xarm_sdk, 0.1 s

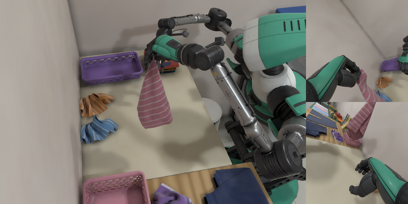R 496 -249 936, 4 22 -98, 61 77 20, 50, tips 15 15 125, 21 79 125, 4 79 125, -12 80 122, -28 82 109. L 569 27 1221, 35 -45 -82, -50 65 -57, 0, tips 15 -49 120, 22 -54 125, 4 -55 124, -12 -51 122, -28 -53 109. Base. Camera 730 785 1772, -14 -71 -69, -98 19 0
right.set_servo_cartesian([496.2, -249.0, 935.6, 168.6, -5.7, 142.5])
right.set_gripper_position(442)
right.move_thumb(15.0, 14.6, 124.7)
right.move_index(20.7, 79.4, 125.5)
right.move_middle(4.2, 79.5, 125.3)
right.move_ring(-12.3, 79.7, 121.8)
right.move_little(-27.9, 81.8, 109.4)
left.set_servo_cartesian([568.9, 26.9, 1221.0, -145.0, 0.2, -142.5])
left.set_gripper_position(0)
left.move_thumb(15.0, -49.5, 120.0)
left.move_index(22.0, -54.5, 125.1)
left.move_middle(4.3, -54.5, 124.4)
left.move_ring(-12.4, -50.8, 121.8)
left.move_little(-27.9, -52.9, 109.2)
base.move(0.0, 0.0, 0.0)

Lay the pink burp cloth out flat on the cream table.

right.set_servo_cartesian([496.5, -245.2, 937.4, 167.3, -9.8, 141.2])
right.set_gripper_position(434)
right.move_thumb(15.0, 15.6, 124.7)
right.move_index(20.7, 78.4, 125.5)
right.move_middle(4.2, 80.2, 125.3)
right.move_ring(-12.3, 79.4, 121.8)
right.move_little(-27.8, 81.6, 109.4)
left.set_servo_cartesian([567.3, 22.9, 1219.6, -145.0, 0.2, -144.5])
left.move_thumb(17.5, -58.6, 115.4)
left.move_index(20.5, -43.7, 120.8)
left.move_middle(4.6, -50.2, 122.4)
left.move_ring(-12.4, -50.6, 121.7)
base.move(0.2, 0.0, 0.0)
